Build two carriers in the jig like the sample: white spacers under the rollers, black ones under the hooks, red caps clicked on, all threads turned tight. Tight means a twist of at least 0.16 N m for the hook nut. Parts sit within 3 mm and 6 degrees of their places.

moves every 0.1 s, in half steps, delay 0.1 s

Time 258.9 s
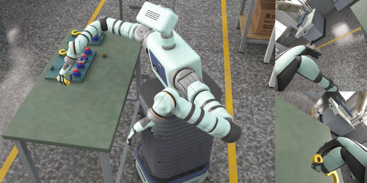C542 R392784586500600500432500427022t513521604i518555605m503556606e443737668 L498738441501600500592500538081t513510603i518411604m503411605e583732445

R466498627500446500500
R466500627502444500500
R469502623502448502500
R472508615500456500500
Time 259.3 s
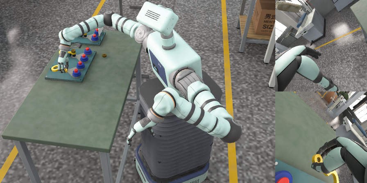C542 R384784614500600500467500406022t513521604i518555605m503556606e450736676 L498738441501600500592500538081t513510603i518411604m503411605e583732445

R476516602502464500500
R484524571502474500500
R493526537502486500500
R498516514
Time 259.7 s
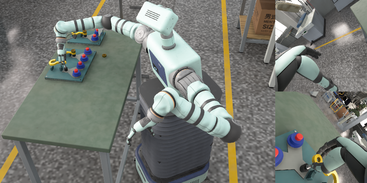C542 R378787636500600498493498400022t513521604i518555605m503556606e448741674 L498738441501600500592500538081t513510603i518411604m503411605e583732445

R502504502504496499500
hold
R504496499502500500500
hold
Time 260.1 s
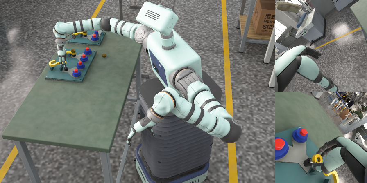C542 R378790638501600500496500400022t513521604i518555605m503556606e447742672 L498738441501600500592500538081t513510603i518411604m503411605e583732445

hold
hold
hold
R502498498
hold
